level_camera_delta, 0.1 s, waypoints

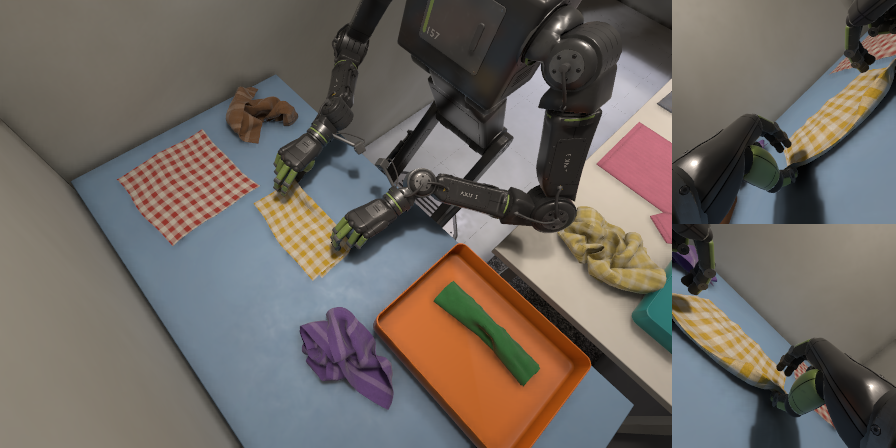R -81 797 522, -40 84 -35, -51 -53 -68, 30, tips 15 24 124, 24 70 125, 6 70 125, -10 40 66, -21 39 60. L 62 797 371, -40 85 -35, 75 52 41, 30, tips 15 -24 125, 23 -69 125, 6 -69 126, -10 -40 66, -22 -39 60. Base. Camera 830, 5 88 46, 100 -5 0

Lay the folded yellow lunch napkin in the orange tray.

R499500501500500500499t500500500i500500501m500500500r500501499l501500499 L500500499501500500499t500500500i500500500m500500500r500499499l500500500 B499500500
